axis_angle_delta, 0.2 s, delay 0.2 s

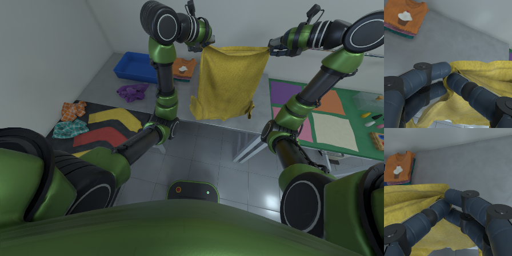R 612 -258 484, 70 14 -70, -2 -97 -22, 0, tips 0 -6 146, 12 5 148, -12 3 148. L 612 15 484, 70 -14 -70, 5 -97 24, 0, tips 0 7 143, 12 -6 145, -12 -7 145. Base. Head 5 62. Camera 90 6 785, 47 4 -88, 9 -100 0

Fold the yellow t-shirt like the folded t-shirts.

right position: 0.7 -0.1 -0.3; rotation: 0.21 0.97 0.14 0.2; thumb: 0.0 1.9 -1.0; index: 0.0 -1.6 -0.8; middle: 0.0 -1.7 -0.9
left position: 0.6 -0.1 -0.3; rotation: 0.21 0.97 -0.11 0.2; thumb: 0.0 -1.1 -0.5; index: 0.0 0.7 -0.3; middle: 0.0 0.9 -0.4
base: 0.1 0.1 0.0
